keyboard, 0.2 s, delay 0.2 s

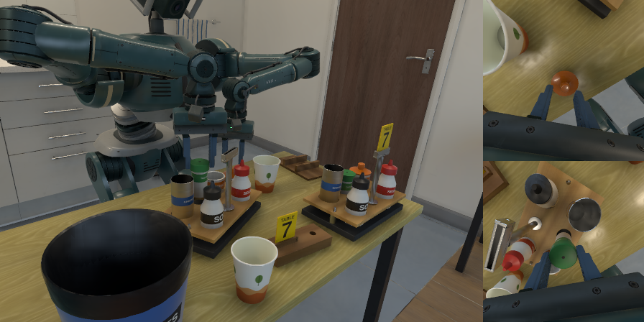R -80 290 700, 0 100 0, -97 0 -25, 43. L -7 376 943, 0 100 0, -99 0 15, 36. Base. Camera 1155, 2 37 93, 100 -5 0

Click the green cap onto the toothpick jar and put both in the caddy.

R> f11 s1 q1 x11
